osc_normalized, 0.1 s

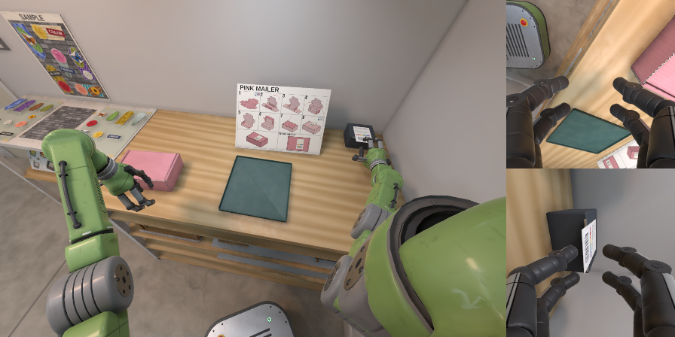R 563 -724 916, 85 -48 -21, 18 -10 98, 28, tips 18 -22 146, 18 22 147, -18 22 147, -18 -22 147. L 552 190 984, 5 -24 -97, 100 5 4, 50, tips 18 33 147, 18 -33 146, -18 -33 146, -18 33 147. Base. Head -19 50. Camera 107 -26 1537, 61 -21 -77, -32 -95 0

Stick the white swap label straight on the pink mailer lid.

[0.034, -0.038, -0.045, -0.001, 0.002, 0.015, 0.68, 0.000, 0.031, 0.000, 0.000, -0.037, 0.000, 0.000, -0.037, 0.000, 0.000, 0.039, 0.000, 0.000, 0.000, 0.000, 0.000, 0.000, 0.000, 0.21, 0.000, 0.000, 0.000, 0.000, 0.000, 0.000, 0.000, 0.000, 0.000, 0.000, 0.000, 0.000, 0.000, 0.000, 0.000, 0.000, 0.000]
